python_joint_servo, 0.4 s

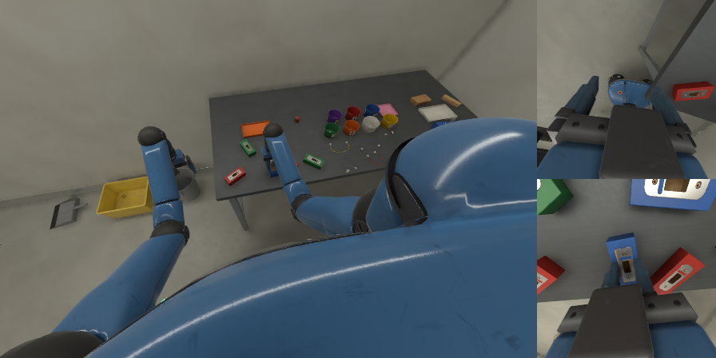R joints 3 18 88 0 -106 4, 545 -242 42, 1 0 -100, -13 -99 0, 30. L joints -6 32 82 0 -114 6, 604 159 125, 0 0 -100, 0 -100 0, 94. Torso joints 730. Camera 91 -26 788, 45 -19 -87, -40 -92 0
right.servo_j([0.058, 0.321, 1.536, 0.001, -1.851, 0.075])
right.gripper.move(0.030)
left.servo_j([-0.107, 0.552, 1.431, 0.000, -1.983, 0.107])
left.gripper.move(0.094)
torso.move(0.730)

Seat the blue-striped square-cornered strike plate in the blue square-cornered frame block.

right.servo_j([0.052, 0.346, 1.505, 0.001, -1.845, 0.081])
left.servo_j([-0.107, 0.552, 1.429, 0.000, -1.982, 0.107])
